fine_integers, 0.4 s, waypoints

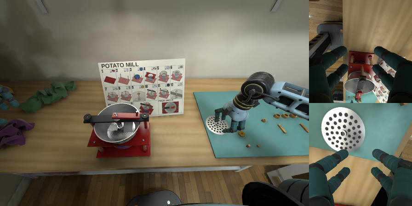R 352 -364 948, 0 1 -100, -99 -13 0, 39, tips 19 -28 131, 19 28 131, -19 28 131, -19 -28 131. L 405 392 1127, 0 -18 -98, 100 0 0, 45, tips 18 30 131, 19 -31 131, -19 -30 131, -19 30 131. Base. Camera 129 -13 1411, 64 -11 -76, -16 -99 0
35193,-36370,94795,-23515,20728,188,3921,1851,-2782,13085,1857,2759,13089,-1857,2755,13068,-1857,-2768,13106,40542,39187,112665,21307,21232,-1914,4482,1848,3041,13115,1857,-3061,13093,-1857,-3023,13099,-1857,3044,13099,0,0,0

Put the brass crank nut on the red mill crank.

33987,-45926,90172,-15178,27483,115,3934,1855,-2784,13081,1857,2767,13083,-1857,2737,13062,-1857,-2794,13099,40543,39216,112625,21309,21237,-1920,4484,1900,3107,13092,1857,-3091,13093,-1857,-3034,13095,-1857,3052,13093,-2,-13,0
